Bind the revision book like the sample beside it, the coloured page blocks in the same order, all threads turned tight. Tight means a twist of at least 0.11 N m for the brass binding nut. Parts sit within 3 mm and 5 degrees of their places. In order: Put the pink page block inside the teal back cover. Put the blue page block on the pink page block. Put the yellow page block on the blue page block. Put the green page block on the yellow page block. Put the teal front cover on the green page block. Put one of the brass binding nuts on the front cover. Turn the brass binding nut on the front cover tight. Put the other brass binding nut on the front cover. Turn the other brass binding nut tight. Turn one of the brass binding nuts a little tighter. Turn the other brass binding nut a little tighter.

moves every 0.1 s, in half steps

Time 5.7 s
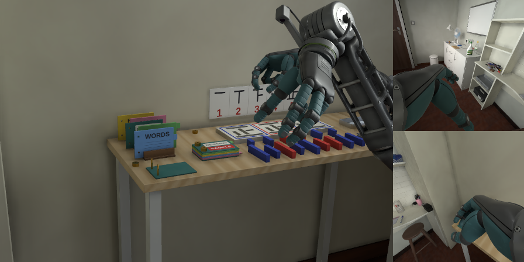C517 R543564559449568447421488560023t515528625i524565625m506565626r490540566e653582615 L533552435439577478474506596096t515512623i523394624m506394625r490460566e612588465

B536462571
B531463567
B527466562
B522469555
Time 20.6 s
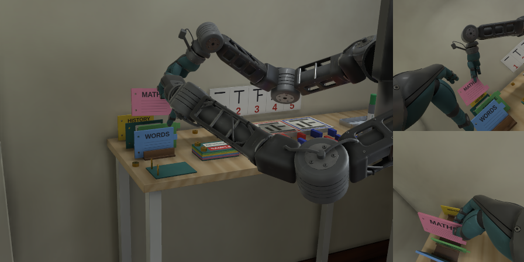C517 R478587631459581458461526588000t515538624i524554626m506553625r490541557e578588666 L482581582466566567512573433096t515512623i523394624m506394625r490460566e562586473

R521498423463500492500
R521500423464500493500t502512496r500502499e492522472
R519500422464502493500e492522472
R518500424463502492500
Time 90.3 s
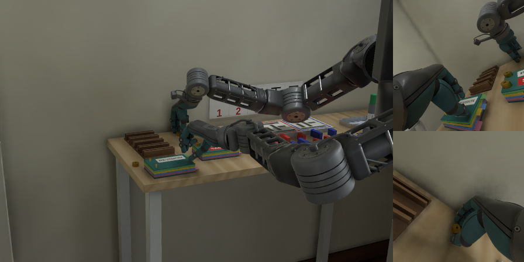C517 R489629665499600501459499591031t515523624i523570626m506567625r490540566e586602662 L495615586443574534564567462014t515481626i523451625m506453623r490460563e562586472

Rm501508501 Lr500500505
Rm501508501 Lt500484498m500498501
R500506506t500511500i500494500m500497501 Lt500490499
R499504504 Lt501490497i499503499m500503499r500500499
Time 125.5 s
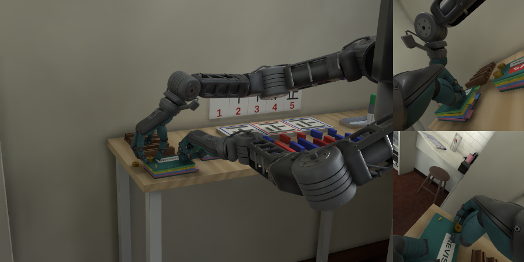C517 R471623584500600501412500452027t515526624i524568625m506568625r490540566e564582650 L494623586442574535563567462000t516452622i525450626m507449626r490459562e564590474

R497496501499416502500
R499500497499418502500
R501502498499416502500
R500504500499414502500
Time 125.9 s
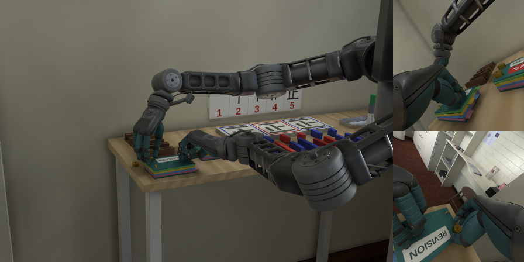C517 R471623584500600500457500410027t515526624i524568625m506568625r490540566e561579645 L494623586442574535563568462000t516452622i525450626m507450626r490459562e564590474

R503504499499438502500
R503500497500474500500
hold
hold
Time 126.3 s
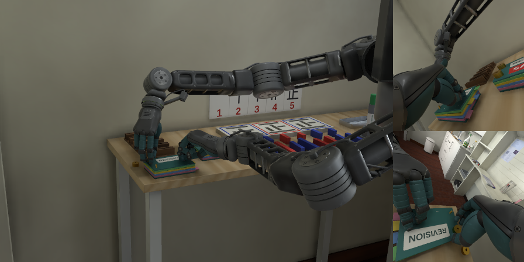C517 R471623584500600500476500403027t515526624i524568625m506568625r490540566e557577637 L494623586442574535563568462000t516452622i525450626m507450626r490459562e564590474

R500502500500504500500i500498500m500498500
R500502500500508500500t500503500i500495500m500496500
R501502503500510500500m500496500
R502502501500508500500t500503501i500495500m500496500
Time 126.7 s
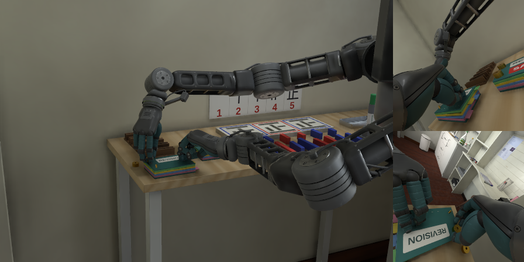C517 R471623584500600500470500404021t516528624i524563625m506564625r490540566e558577639 L494623586442574535563568462000t516452622i525450626m507450626r490459562e564590474

R502502501500508500500t499502501i500496500m500496500e502498513
R503500499500514500500t499503500m500496500
R502502501500542500500i500499500m500500501
R502502501501568498500t501507498i499496499m500497499r500500499
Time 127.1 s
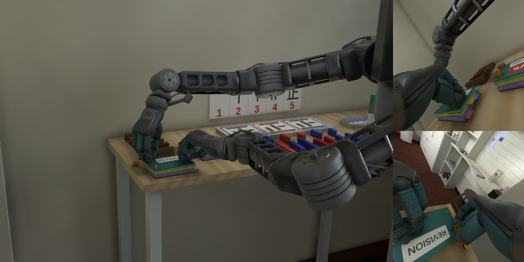C517 R471623584500600500449500414015t514531624i524560625m506561625r490540566e560578644 L494623586442574535563567462000t516452622i525450626m507450626r490459562e564590474

R504502499499580497500t502515495i499493497m500494497r500500497e524516543
R503502499498584499500t503521492i498489496m499490495
R503502499498586499500r500500497
R503500497498588499500t503519494r500500497
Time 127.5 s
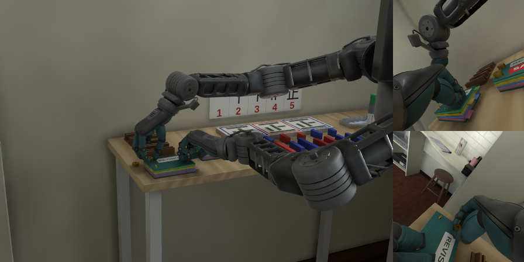C517 R471624584500600500412500452010t515534623i524559625m506560624r490540563e564581651 L494623586442574535563568462000t516452622i525450626m507449626r490459562e564590474

R503502499499590497500
R501502498501594498500t502517494r500500497
R501502498501596498500t502515495i498491497m500492497
R503504499501598498500t502513496i498492498m500493498r500501497
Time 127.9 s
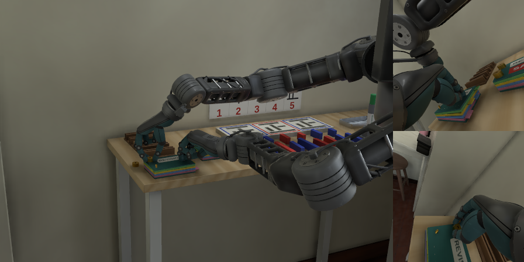C517 R471623584500600500402500519010t514534623i524559625m505560624r490540559e561582643 L494623586442574535563567462000t516452622i525450626m507449626r490459562e564590474

R502504501501598498500t502511497i498493498m501494498
R502504501501600498500t501510497i499494498m501495498r500501498e476486404
R504504499501596498500t501508497i499495498m500497498r500501499
R504504499501588498500t501503499i500498499m500499499r500501498
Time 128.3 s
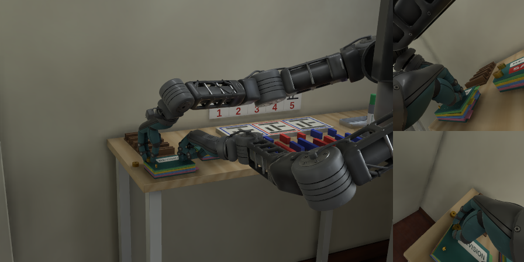C517 R470623584499600500446500584012t514533624i524559625m506561625r490542557e556580623 L494623586442574535563568462000t516452622i525450626m507450626r490459562e564590474

R504504499499582497500r500501500
R504504499499556497500t501508498i499495499m500496499e493462422
R506504500501524498500t502515496i498493498m500493498
Rt502515495i498491497m499492497
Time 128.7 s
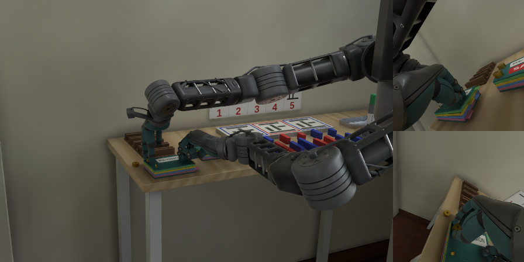C517 R470623584499600500476500597011t515534624i524559625m506560625r490543557e555574608 L494623586442574535563567462000t516452622i525450626m507450626r490459562e564590474

hold
Rt501511497i498493498m500494498r500501499
R504504499501496498500t500505499i499497499m501498499r500500499
R504502499501492498500t500499500i500501500m501501500r500499500
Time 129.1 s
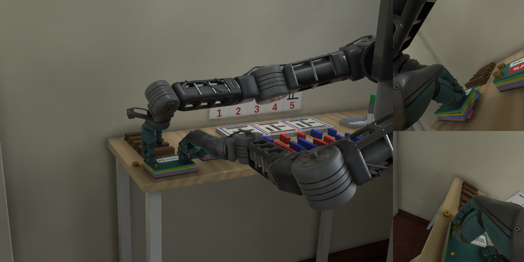C517 R470623584499600501476499597011t515533624i524559625m506560625r490543556e555574608 L494623586442574535563567462000t516452622i525450626m507450626r490459562e564590474

R504502499499490497500t500498500i500503500m500503500r500499501
R504500501498488499500t500496500i500504500m500505500
R502500501500466500500t500493500i500508500m500507500r500499503
R503500499500434500500t500495500i500507500m500505500r500499505
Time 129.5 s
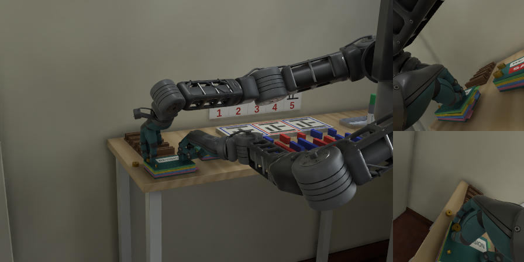C517 R470623584500600500456500590024t515528624i524566625m507567625r490541558e555576614 L494623586442574535563567462000t516452622i525450626m507450626r490459562e564590474

R502500501500412500500i500504500r500499506e511524609
R504500501500402500500r500499506
R502500501500398500500
R503500499499396502500e526506595
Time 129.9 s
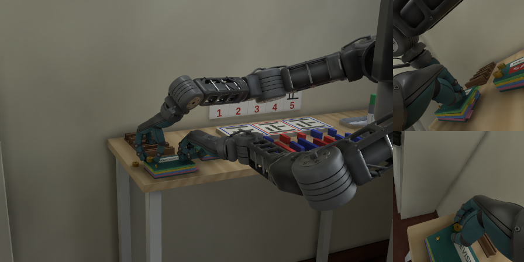C517 R471623584500600501407500537027t515526624i524569625m506568625r490540565e558581636 L494623586442574535563567462000t516452622i525450626m507449626r490459562e564590474

R503498499499396502500i499499500r500500501
R502500501498398499500
R500498500497402501500e513484546
R497498501497410501500
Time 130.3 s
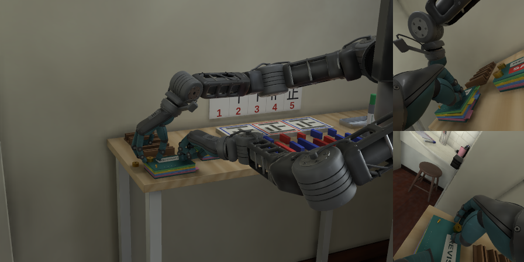C517 R471623584500600501404501473027t515526624i523568625m506568625r490540566e563579650 L494623586442574535563568462000t516452622i525450626m507450626r490459562e564590474

R497496501499416502500
R498498499499418502500
R498498499499418502500
R500500500499418502500
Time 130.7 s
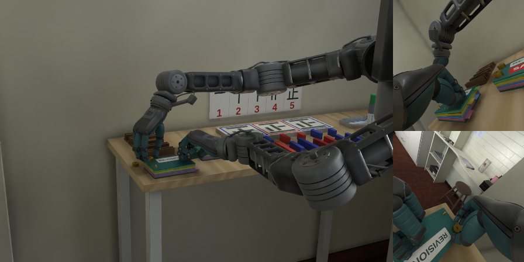C517 R471623584500600501438501422027t515526624i523568625m506568625r490540566e562578648 L494623586442574535563568462000t516452622i525450626m507450626r490459562e564590474

R501502498499420502500
R501506498502422501500
R503506499502442501500
R503502499500472500500
